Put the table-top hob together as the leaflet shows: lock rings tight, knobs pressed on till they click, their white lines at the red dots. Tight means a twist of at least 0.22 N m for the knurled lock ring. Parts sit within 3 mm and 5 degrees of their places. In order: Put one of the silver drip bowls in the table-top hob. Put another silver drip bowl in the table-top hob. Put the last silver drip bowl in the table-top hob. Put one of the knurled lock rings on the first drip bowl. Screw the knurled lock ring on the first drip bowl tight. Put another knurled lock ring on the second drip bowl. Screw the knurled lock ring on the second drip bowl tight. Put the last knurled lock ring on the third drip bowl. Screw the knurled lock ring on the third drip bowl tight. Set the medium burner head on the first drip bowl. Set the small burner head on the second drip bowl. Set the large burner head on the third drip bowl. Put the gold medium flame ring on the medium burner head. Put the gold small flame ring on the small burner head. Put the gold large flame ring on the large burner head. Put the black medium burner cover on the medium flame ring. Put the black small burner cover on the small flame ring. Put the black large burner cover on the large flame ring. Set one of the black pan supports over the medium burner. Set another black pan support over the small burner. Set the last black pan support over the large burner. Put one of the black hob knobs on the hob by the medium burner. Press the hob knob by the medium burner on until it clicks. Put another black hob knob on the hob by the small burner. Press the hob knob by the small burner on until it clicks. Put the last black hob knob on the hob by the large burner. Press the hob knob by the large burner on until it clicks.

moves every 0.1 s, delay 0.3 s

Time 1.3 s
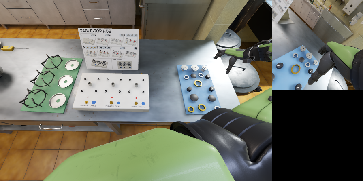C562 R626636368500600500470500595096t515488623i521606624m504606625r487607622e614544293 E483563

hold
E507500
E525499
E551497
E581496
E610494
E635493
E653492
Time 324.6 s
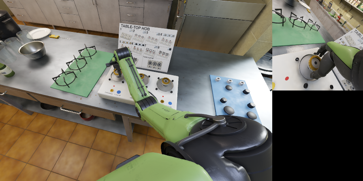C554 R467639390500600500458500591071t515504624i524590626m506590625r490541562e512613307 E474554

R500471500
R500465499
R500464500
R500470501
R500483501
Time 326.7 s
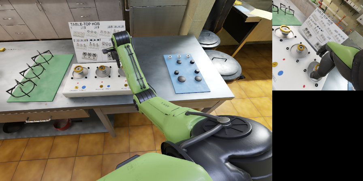C554 R467619390500600500458500591071t515504624i523590626m506590625r490540566e512607310 E474554

R498501502500500500500 B472500462
R498501502 B482499474
B492499487
R497501502 B503499489
B513499480
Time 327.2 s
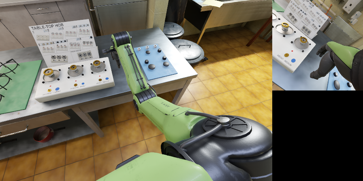C554 R467619390500600500459500591071t515504624i523590626m506590625r490540566e509607313 E474554

R500502502 B523498465
R502502502 B531498451
R502501502 B538497441
B543496434
R500500501 B547496429
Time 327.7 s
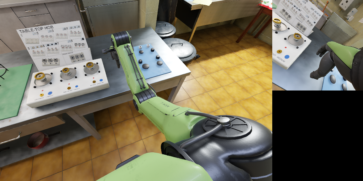C554 R467619390500600500458500591071t515504624i523590626m506590625r490540566e511607315 E474554

B550496428
B550496427
B549496428
B545496433
B540497441
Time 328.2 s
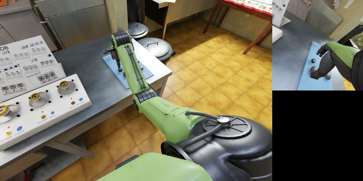C554 R468619390500600500459500591071t515504624i523590626m506590625r490540566e511607315 E474554

B534497452
R500499498 B526498464
B516499478
R499499498 B507499491
hold
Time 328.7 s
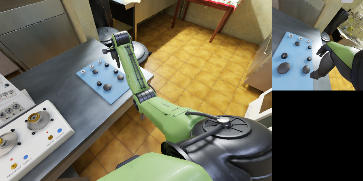C554 R467620390500600500459500591071t515504624i523590626m506590625r490540566e510607314 E474554

hold
hold
hold
hold
hold
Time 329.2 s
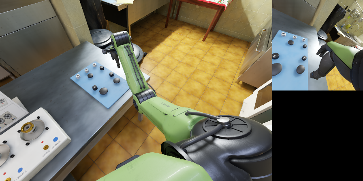C554 R467619390500600500458500591071t515504624i523590626m506590625r490540566e509607313 E474554

hold
hold
hold
hold
R493510499500498500500t500502500m500499500 B500500500
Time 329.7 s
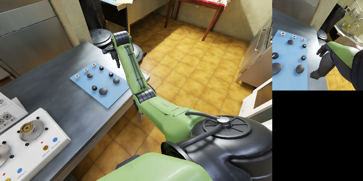C554 R467619390500600500458500591071t515504624i523590626m506590625r490540566e509607313 E474554

R486521497500496500500t500506500i500498500m500497500r500500499
R485535497500495500500t500503500i500497500r499500500
R487544498500496500500t500504500i500498500r500500499
R492551498500497500500t500499500i500498500r500500501
R497550499
